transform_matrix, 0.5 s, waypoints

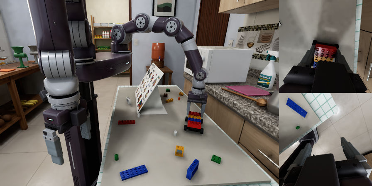R 207 -414 985, 0 0 -100, 0 -100 0, 94. L 527 142 871, 0 0 -100, 100 0 0, 63. Base. Camera 490 -665 1262, -32 88 -34, 94 35 1
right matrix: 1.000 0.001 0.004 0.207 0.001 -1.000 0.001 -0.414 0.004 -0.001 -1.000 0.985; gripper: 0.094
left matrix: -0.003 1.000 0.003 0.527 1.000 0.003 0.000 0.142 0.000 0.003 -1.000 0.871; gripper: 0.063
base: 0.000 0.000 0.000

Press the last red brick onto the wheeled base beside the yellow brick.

right matrix: 1.000 0.001 0.004 0.206 0.001 -1.000 0.000 -0.414 0.004 0.000 -1.000 0.985
left matrix: -0.003 1.000 0.004 0.527 1.000 0.003 0.000 0.140 0.000 0.004 -1.000 0.867; gripper: 0.054
